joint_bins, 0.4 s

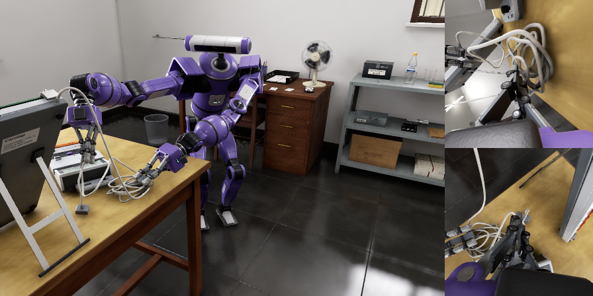R joints 100 76 -16 37 64 -80 -14, 795 -627 929, 56 -3 -83, -13 -99 -5, 0. L joints 115 -5 -52 26 -95 15 60, 772 -461 815, 48 -83 -30, -16 25 -96, 0. Torso joints 234. Camera 1815 -474 1376, -88 26 -40, 28 96 1

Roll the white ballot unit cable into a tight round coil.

128 128 128 128 128 128 128 0 129 128 124 128 124 130 136 0 128
